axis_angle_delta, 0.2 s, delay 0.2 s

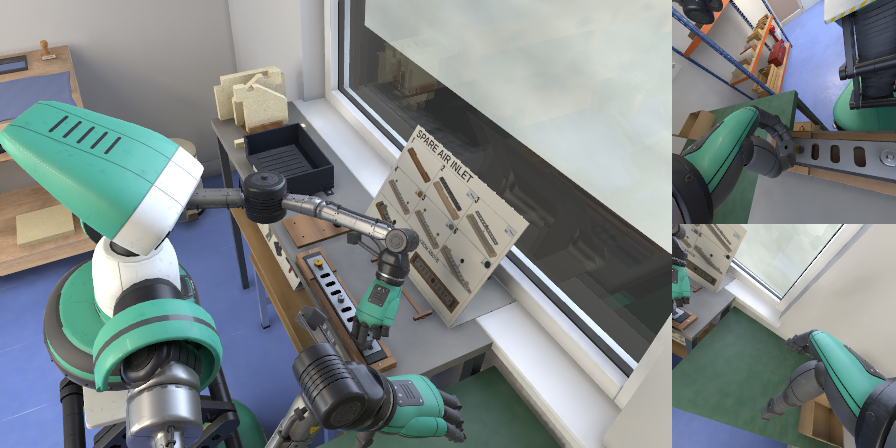R 328 -498 333, 0 0 -100, 100 0 0, 96, tips 15 -12 123, 21 106 124, 4 106 125, -13 107 122, -28 104 102. L 453 -163 55, 1 -1 -100, 81 58 1, 19, tips 15 -30 124, 24 -63 125, 6 -65 125, -10 -43 56, -22 -42 51. Base. Camera 122 -771 981, 29 69 -67, 92 -39 0

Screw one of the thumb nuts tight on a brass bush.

right position: 0.0 0.0 0.0; rotation: 0.99 0.03 -0.14 0.1
left position: 0.0 -0.1 0.0; rotation: 0.06 0.06 -1.00 8.5; gripper: 2.2; thumb: 0.0 0.2 0.0; index: 0.0 -0.2 0.0; middle: 0.0 -0.2 0.0; ring: 0.0 0.1 0.0; little: 0.1 0.1 0.1
base: 0.0 0.0 0.0
